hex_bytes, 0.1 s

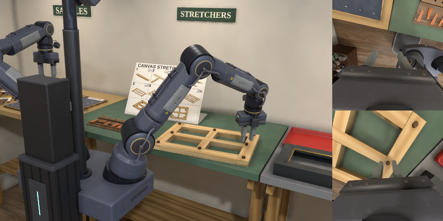R 345 504 1259, -2 98 19, 98 -1 20, 26. L -545 320 1503, 0 100 0, 92 0 -39, 59. Base. Camera 560, 1 30 95, 100 -2 0

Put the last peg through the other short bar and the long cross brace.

800800800800800800FFF800800800800800800772800800800
